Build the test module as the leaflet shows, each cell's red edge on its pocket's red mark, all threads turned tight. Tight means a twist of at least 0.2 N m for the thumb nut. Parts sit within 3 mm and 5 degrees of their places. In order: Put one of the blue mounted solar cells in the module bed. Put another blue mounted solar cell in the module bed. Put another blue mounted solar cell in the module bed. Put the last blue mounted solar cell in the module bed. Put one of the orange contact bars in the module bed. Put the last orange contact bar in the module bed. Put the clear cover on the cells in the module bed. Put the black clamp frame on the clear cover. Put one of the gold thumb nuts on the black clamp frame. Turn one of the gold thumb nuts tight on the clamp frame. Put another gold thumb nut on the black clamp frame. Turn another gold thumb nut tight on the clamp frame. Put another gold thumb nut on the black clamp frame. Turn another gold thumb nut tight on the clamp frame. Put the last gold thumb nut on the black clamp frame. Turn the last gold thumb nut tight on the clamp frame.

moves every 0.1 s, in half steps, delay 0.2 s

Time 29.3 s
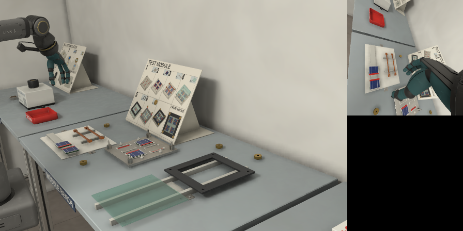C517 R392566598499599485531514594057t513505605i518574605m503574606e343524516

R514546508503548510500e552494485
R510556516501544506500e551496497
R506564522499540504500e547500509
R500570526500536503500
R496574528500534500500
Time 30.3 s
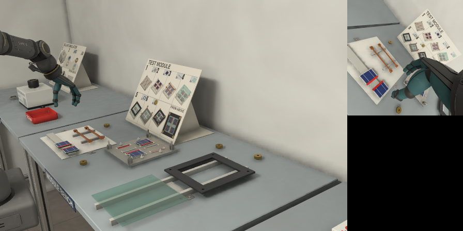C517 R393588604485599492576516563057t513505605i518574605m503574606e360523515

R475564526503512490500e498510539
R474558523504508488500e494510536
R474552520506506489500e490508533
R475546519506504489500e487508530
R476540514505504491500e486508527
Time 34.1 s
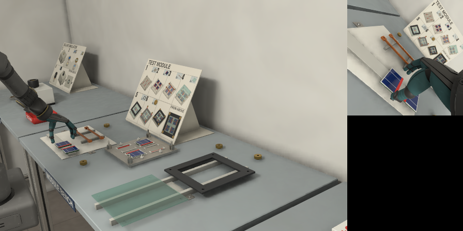C517 R382626614500600500585500553063t512501605i518578605m503577606e357530537

hold
hold
hold
hold
Rt500505500i500494500m500495500
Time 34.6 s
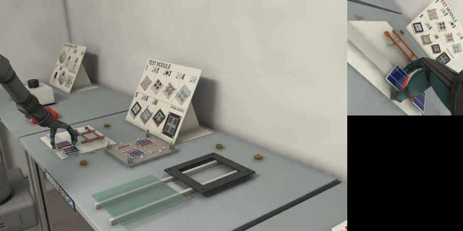C517 R382631614500600500584500554063t512501605i518578605m503577606e357532539

Rt500510500
Rt500504500i500494500
Rt500504500i500494500m500495500
Rt500499500i500499500m500499500
Rt500504500i500497500m500499499
Rt500507500i500497500m500499499
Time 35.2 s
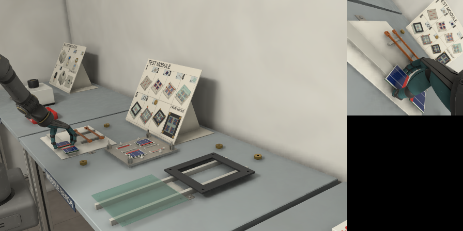C517 R382631614500600500584500554050t513507605i518570605m503571606e357532539

hold
Rt501507500i500495500m500497500
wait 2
R501480498
R507458498
R529438492498500499500
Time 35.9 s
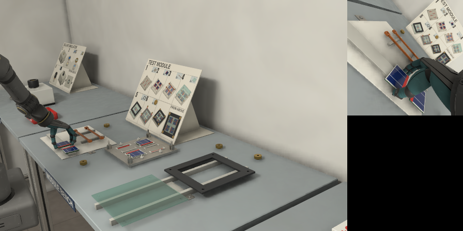C517 R382631614500600500584500554048t513509605i518570605m503570605e357532539

R559432483497500498500
R596448471495500496500
R626468462494500495500
R646486457494500495500
R654492453491500495500
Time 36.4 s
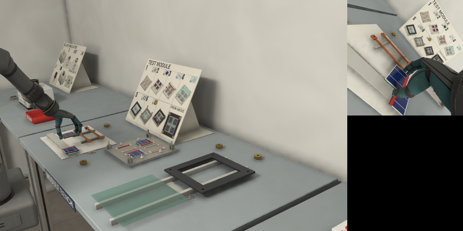C517 R391621612501600498584500554048t513509605i518570605m503570605e359529533

R655494454491500495500
R655496454492500494500
R657496453492500494500
R655496451492500494500
R654496453492500494500
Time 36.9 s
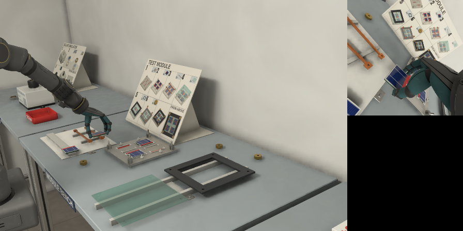C517 R422619603505600492584500554048t513509605i518569605m503570605e367529532

R654496453492500494500
R655496454492500494500t499507499
R653498455492500494500
R637508458494500495500
R615520463494498495500
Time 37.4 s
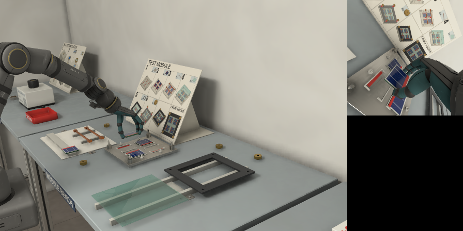C517 R453619594508599486584501554048t513509605i518570605m503570605e380534533

R575534475
R540542488
R514534495
hold
hold
